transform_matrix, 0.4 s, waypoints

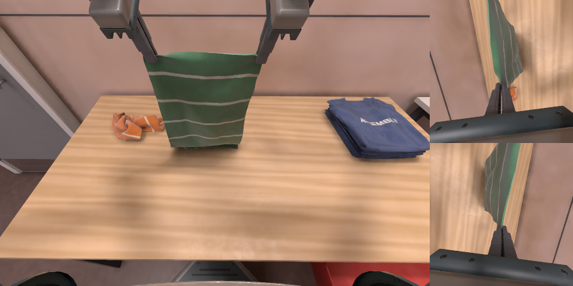R 559 -112 1247, 46 -1 -89, 89 -1 46, 3. L 563 154 1248, 47 -1 -88, -88 2 -47, 4. Base. Head 0 50. Camera 133 0 1435, 64 0 -77, 0 -100 0
right matrix: 0.012 0.887 0.462 0.559 1.000 -0.011 -0.006 -0.112 0.000 0.462 -0.887 1.247; gripper: 0.003
left matrix: -0.019 -0.884 0.467 0.563 -1.000 0.016 -0.010 0.154 0.001 -0.467 -0.884 1.248; gripper: 0.004
base: 0.000 0.000 0.000
head: -0.001 0.874

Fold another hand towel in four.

right matrix: 0.012 0.935 0.354 0.510 1.000 -0.011 -0.006 -0.112 -0.002 0.354 -0.935 1.208; gripper: 0.001
left matrix: -0.017 -0.934 0.358 0.515 -1.000 0.017 -0.004 0.154 -0.002 -0.358 -0.934 1.208; gripper: 0.000
